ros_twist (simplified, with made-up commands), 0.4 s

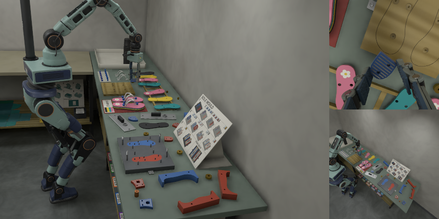R 553 -31 840, 0 -1 -100, -36 93 -1, 50. Base. Camera -424 -1874 1559, 51 75 -41, 84 -53 8

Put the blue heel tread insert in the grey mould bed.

twist: {linear: {x: 0.000, y: 0.000, z: 0.000}, angular: {x: 0.00, y: 0.00, z: 0.00}}
gripper: {position: 0.041}
cmd_vel: {linear: {x: -0.039, y: -0.092}, angular: {z: -0.072}}
